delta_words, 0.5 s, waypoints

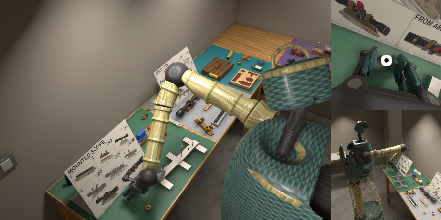R -166 1309 842, -42 88 24, 48 -1 88, 52. Base. Camera 1347, 1 66 75, 100 -1 0

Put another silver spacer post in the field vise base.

R left 3 down 7 away 1 tipaway 0 B500500500
